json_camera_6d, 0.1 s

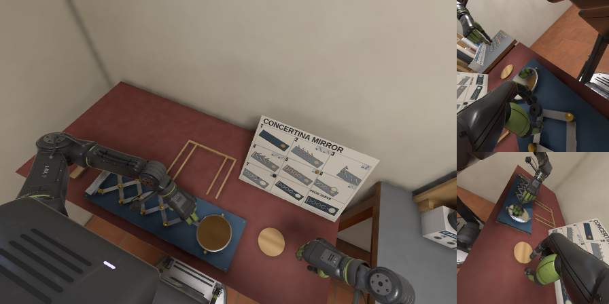R 224 323 615, -6 54 84, -72 -60 34, 10, tips 15 29 125, 15 64 125, 7 43 74, -10 40 66, -21 39 59. L -163 234 777, -7 54 84, -83 -49 25, 43, tips 15 -18 124, 24 -76 126, 6 -75 125, -10 -40 66, -21 -39 59. Base. Camera 838, 6 -54 -84
{"right": {"position": [0.224, 0.323, 0.615], "rotation": [-0.690, 0.583, -0.429, -0.721, -0.605, 0.338], "gripper": 0.010, "thumb": [0.015, 0.029, 0.125], "index": [0.015, 0.064, 0.125], "middle": [0.007, 0.043, 0.074], "ring": [-0.010, 0.040, 0.066], "little": [-0.021, 0.039, 0.059]}, "left": {"position": [-0.163, 0.234, 0.777], "rotation": [-0.547, 0.684, -0.482, -0.834, -0.492, 0.250], "gripper": 0.043, "thumb": [0.015, -0.018, 0.124], "index": [0.024, -0.076, 0.126], "middle": [0.006, -0.075, 0.125], "ring": [-0.010, -0.040, 0.066], "little": [-0.021, -0.039, 0.059]}, "base": [0.000, 0.000, 0.000]}

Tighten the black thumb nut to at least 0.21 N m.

{"right": {"position": [0.223, 0.323, 0.615], "rotation": [-0.690, 0.583, -0.429, -0.721, -0.604, 0.339], "gripper": 0.010, "thumb": [0.015, 0.029, 0.124], "index": [0.015, 0.065, 0.125], "middle": [0.007, 0.044, 0.074], "ring": [-0.010, 0.040, 0.066], "little": [-0.021, 0.039, 0.059]}, "left": {"position": [-0.164, 0.235, 0.776], "rotation": [-0.254, 0.803, -0.539, -0.965, -0.250, 0.083], "gripper": 0.043, "thumb": [0.015, -0.018, 0.124], "index": [0.024, -0.076, 0.126], "middle": [0.006, -0.076, 0.125], "ring": [-0.010, -0.040, 0.066], "little": [-0.021, -0.039, 0.059]}, "base": [0.000, 0.000, 0.000]}
